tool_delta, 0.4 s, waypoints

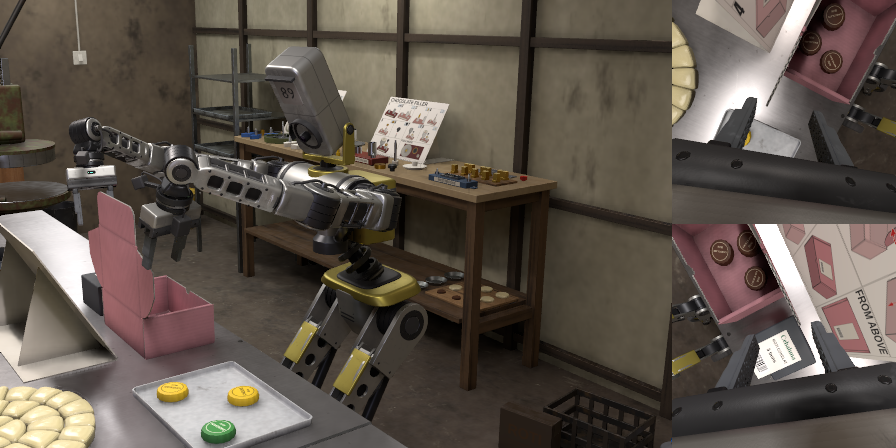R -564 466 1847, 13 94 -31, -93 1 -36, 60. L -343 467 1531, -26 94 23, 65 0 76, 60. Base. Camera 703, 0 25 97, 100 0 0

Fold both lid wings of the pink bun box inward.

R503503547499500500500 L499497545500500500500 B500500500
